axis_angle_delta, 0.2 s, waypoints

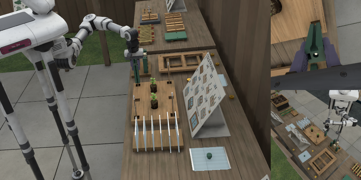R 605 -160 169, 0 0 -100, -80 60 0, 28. Base. Camera -204 -1475 1058, 42 71 -56, 81 -57 -11

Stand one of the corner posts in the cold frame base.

position: -0.1 0.0 -1.5; rotation: 0.99 0.03 -0.14 0.1; gripper: 0.0
